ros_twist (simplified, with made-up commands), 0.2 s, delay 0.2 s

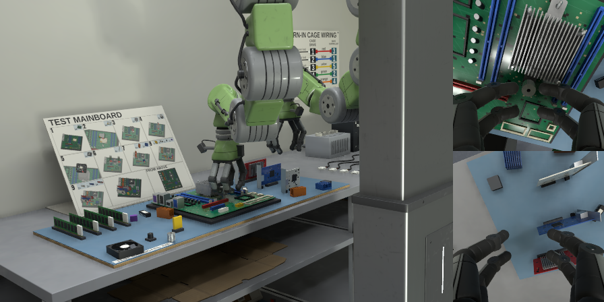R 492 -335 980, 0 0 -100, 26 97 0, 56, tips 19 -36 146, 18 36 147, -18 36 147, -18 -36 147. L 445 -32 902, 0 0 -100, 32 -95 0, 25, tips 18 21 131, 18 -21 131, -18 -20 131, -18 20 130. Base. Camera -613 969 1258, 72 -68 -16, -69 -72 -4

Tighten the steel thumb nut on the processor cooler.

right_twist: {linear: {x: 0.000, y: 0.000, z: 0.000}, angular: {x: 0.00, y: 0.00, z: 0.00}}
right_gripper: {position: 0.056}
right_thumb: {thumb_x: 0.000, thumb_y: 0.000, thumb_z: 0.000}
right_index: {index_x: 0.000, index_y: 0.000, index_z: 0.000}
right_middle: {middle_x: 0.000, middle_y: 0.000, middle_z: 0.000}
right_ring: {ring_x: 0.000, ring_y: 0.000, ring_z: 0.000}
left_twist: {linear: {x: 0.000, y: 0.000, z: 0.000}, angular: {x: 0.00, y: 0.00, z: 0.00}}
left_gripper: {position: 0.015}
left_thumb: {thumb_x: 0.000, thumb_y: 0.000, thumb_z: 0.000}
left_index: {index_x: 0.000, index_y: 0.004, index_z: -0.005}
left_middle: {middle_x: 0.000, middle_y: 0.005, middle_z: 0.000}
left_ring: {ring_x: 0.000, ring_y: -0.005, ring_z: 0.000}
cmd_vel: {linear: {x: 0.000, y: 0.000}, angular: {z: 0.00}}
